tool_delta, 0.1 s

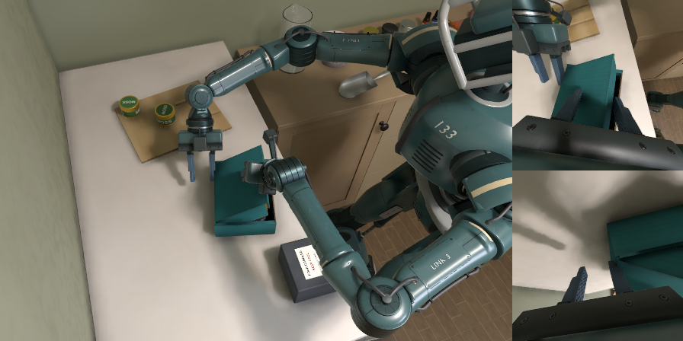R -106 907 647, 4 78 -62, 100 0 7, 40. L 36 847 615, -24 79 56, 97 25 7, 57. Base. Camera 961, 3 80 59, 100 -4 0

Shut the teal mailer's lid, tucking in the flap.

R500500501500500500501 L490507515509499506499 B500500500
